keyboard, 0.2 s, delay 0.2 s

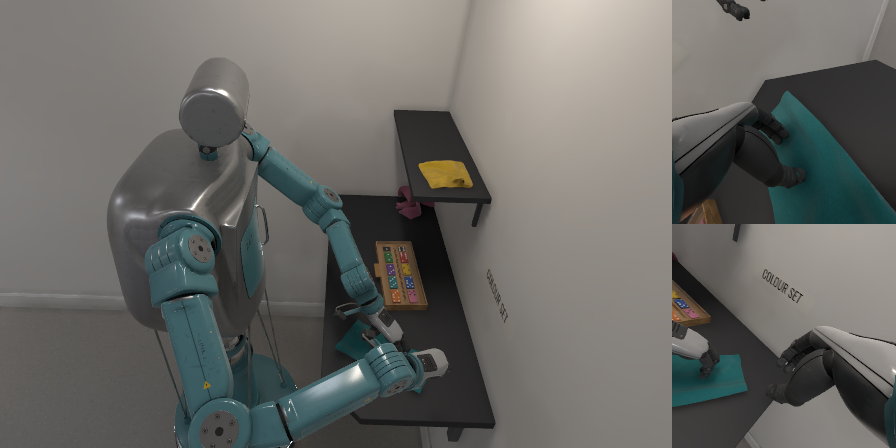R 206 798 504, 4 96 29, 95 -13 29, 30, tips 15 24 125, 21 69 125, 4 69 125. L 155 946 663, 0 100 0, -84 1 54, 52, tips 14 -13 125, 21 -80 126, 4 -80 125. Base. Camera 961, 2 61 79, 100 -3 0

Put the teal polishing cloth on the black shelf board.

L> x16 thumb -1 -2 0 index 0 4 0 middle 0 3 0
